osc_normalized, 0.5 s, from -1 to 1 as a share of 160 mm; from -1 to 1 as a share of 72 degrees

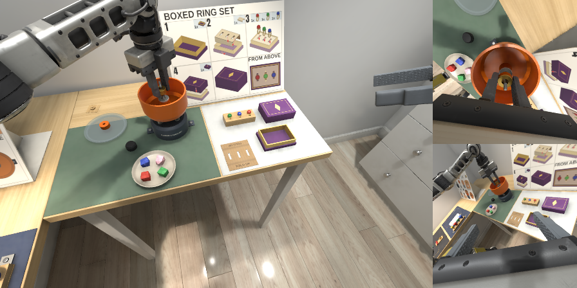R 388 -266 291, 38 80 -46, 80 -54 -28, 110. L 572 157 153, -1 -1 -100, 84 -54 0, 27. Base. Camera 116 1 484, 62 1 -78, 1 -100 0

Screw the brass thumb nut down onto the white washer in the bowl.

[0.000, 0.000, 0.000, 0.000, 0.000, 0.000, -1.00, 0.001, -0.001, -0.066, 0.004, 0.000, -0.001, 0.99, 0.000, 0.000, 0.000]
